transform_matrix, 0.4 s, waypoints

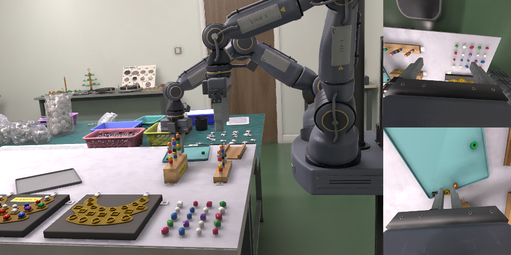R 590 -48 900, 0 0 -100, -98 19 0, 14. L 363 330 1079, 0 0 -100, 0 100 0, 110. Base. Camera 208 1390 1297, 22 -95 -21, -98 -20 -8
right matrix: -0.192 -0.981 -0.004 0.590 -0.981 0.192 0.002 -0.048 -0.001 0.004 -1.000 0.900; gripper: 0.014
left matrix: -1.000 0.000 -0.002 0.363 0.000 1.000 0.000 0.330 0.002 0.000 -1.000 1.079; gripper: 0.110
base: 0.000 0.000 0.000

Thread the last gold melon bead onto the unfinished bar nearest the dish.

right matrix: -0.439 -0.898 -0.001 0.526 -0.898 0.439 0.002 -0.015 -0.002 0.002 -1.000 0.939; gripper: 0.000
left matrix: -1.000 0.000 -0.001 0.363 0.000 1.000 0.001 0.330 0.001 0.001 -1.000 1.079
